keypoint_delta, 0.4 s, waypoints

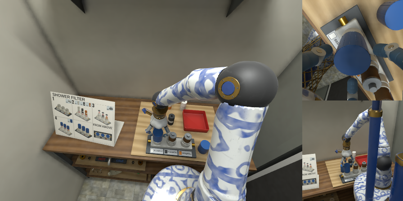R 38 651 374, -1 100 0, 91 1 42, 67, tips 0 -41 147, 37 21 146, -36 21 147. Base. Head 5 47. Camera 820, 0 73 68, 100 0 0

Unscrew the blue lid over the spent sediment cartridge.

R499509500507501539496500462t500508500i494497500m506496500
